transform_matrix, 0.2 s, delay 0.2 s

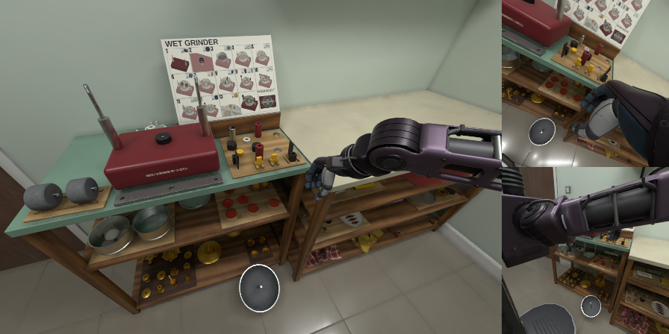R 443 -169 920, -11 21 -97, 99 12 -8, 30, tips 13 18 104, 18 60 106, 4 61 105, -10 61 102, -23 62 91. Base. Head -2 40. Camera 136 -6 1256, 77 -3 -64, -4 -100 0
matrix: -0.098 0.989 -0.107 0.443 0.970 0.119 0.214 -0.169 0.224 -0.083 -0.971 0.920; gripper: 0.030; thumb: 0.013 0.018 0.104; index: 0.018 0.060 0.106; middle: 0.004 0.061 0.105; ring: -0.010 0.061 0.102; little: -0.023 0.062 0.091
base: 0.000 0.000 0.000
head: -0.043 0.697

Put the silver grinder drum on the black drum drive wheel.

matrix: -0.098 0.989 -0.107 0.444 0.970 0.120 0.213 -0.168 0.224 -0.083 -0.971 0.879; little: -0.023 0.063 0.092
